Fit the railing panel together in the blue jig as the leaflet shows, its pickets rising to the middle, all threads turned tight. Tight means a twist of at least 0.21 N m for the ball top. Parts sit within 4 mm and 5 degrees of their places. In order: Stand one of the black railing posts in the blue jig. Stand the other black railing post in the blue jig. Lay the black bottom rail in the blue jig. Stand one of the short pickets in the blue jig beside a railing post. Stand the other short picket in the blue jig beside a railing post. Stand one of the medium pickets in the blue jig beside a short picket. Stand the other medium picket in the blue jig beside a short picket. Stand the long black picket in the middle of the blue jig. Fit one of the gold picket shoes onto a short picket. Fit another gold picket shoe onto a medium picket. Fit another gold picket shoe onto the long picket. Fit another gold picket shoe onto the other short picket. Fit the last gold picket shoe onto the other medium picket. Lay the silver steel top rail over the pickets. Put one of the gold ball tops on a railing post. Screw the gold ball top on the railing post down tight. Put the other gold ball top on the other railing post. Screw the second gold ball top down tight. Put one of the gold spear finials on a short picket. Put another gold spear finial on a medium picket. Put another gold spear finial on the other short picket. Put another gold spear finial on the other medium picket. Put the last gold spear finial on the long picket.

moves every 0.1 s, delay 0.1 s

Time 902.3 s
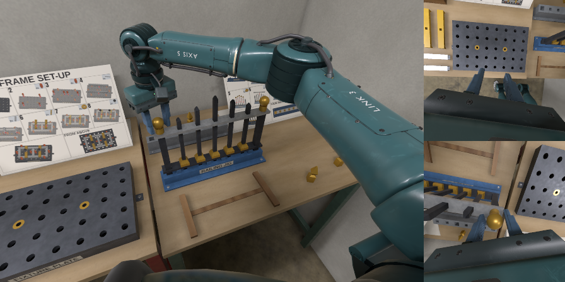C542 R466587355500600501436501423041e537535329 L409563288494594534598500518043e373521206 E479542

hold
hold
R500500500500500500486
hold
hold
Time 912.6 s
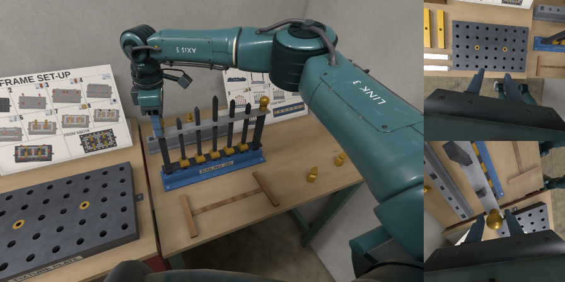C542 R466588355500600501517500402045e537529328 L409563288494594534598500518043e373521206 E479542

R500489500
R500475500
R506464502500501500500
R515462505
R530468511500502500500
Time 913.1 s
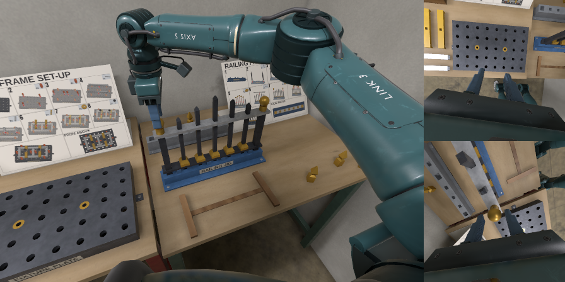C542 R467579355500600501517501401045e537525327 L409563288494594534598500518043e373521206 E479542

R542476515500503500500
R548481516500504500500
R549482516500504500500
R549481516500504500500
R549481516499504499500
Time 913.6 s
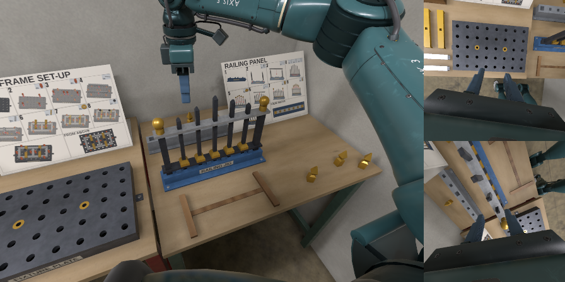C542 R488566363500600501511501401045e555519327 L409563288494594534598500518043e373521206 E479542

R549481517500504499500
R548482517500503500500
R549483516500503500500
R551487514500504499500
R551497510500505499500
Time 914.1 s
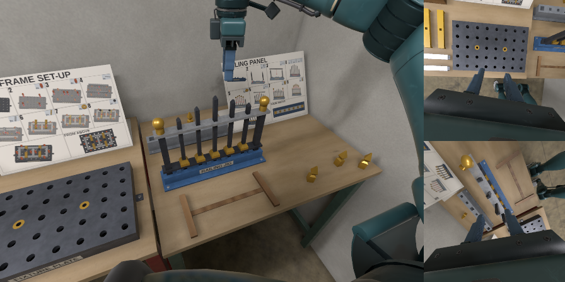C542 R515556372500600500504500400045e571517325 L409563288494594534598500518043e373521206 E479542

R551509505500505500500
R546523498500504500500
R541533492500504499500
R536539488500504499500e537516484
R533540487500504500500
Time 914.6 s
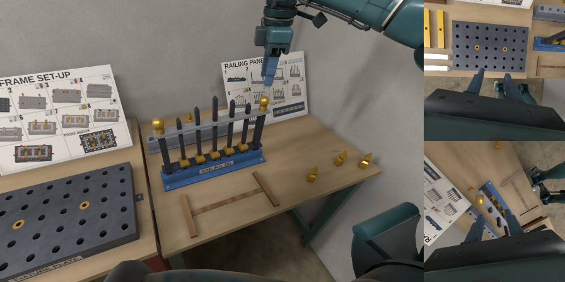C542 R540563373501600500496500400045e591522319 L409563288494594534598500518043e373521206 E479542

R533541486500504500500
R533542486500504500500
R533542487500504500500
R533542487499504500500
R533541486499503500500
